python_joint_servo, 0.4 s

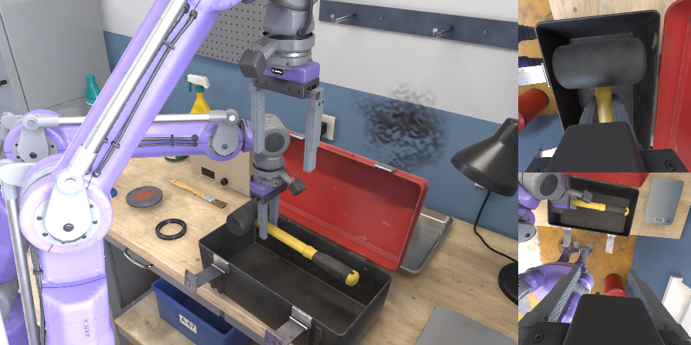R joints 29 2 32 3 84 -29, 274 -311 475, 0 0 -100, 0 -100 0, 80. L joints -38 24 88 -4 84 125, 430 -170 166, 0 -1 -100, 100 -6 0, 23. Torso joints 302. Camera -179 -621 767, 68 53 -51, 62 -79 0
right.servo_j([0.499, 0.028, 0.567, 0.057, 1.466, -0.501])
right.gripper.move(0.080)
left.servo_j([-0.667, 0.424, 1.544, -0.067, 1.475, 2.181])
left.gripper.move(0.023)
torso.move(0.302)

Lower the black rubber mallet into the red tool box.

right.servo_j([0.499, 0.028, 0.568, 0.057, 1.466, -0.502])
left.servo_j([-0.666, 0.437, 1.618, -0.077, 1.481, 2.179])
left.gripper.move(0.000)
